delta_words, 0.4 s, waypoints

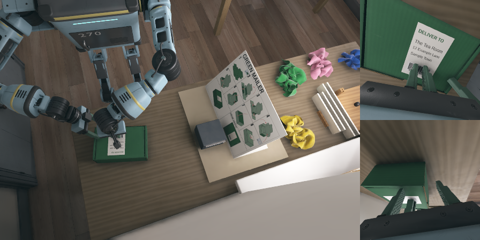R -317 1013 338, 53 84 -12, -11 21 97, 75. L -227 1007 303, -1 100 1, -98 -1 -22, 11. Base. Camera 1095, 6 93 36, 100 -7 0

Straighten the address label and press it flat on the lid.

R left 1 down 8 away 3 tipaway 2 tipleft 1 close 1 L right 14 down 3 near 53 tipaway 0 open 1 B500500500
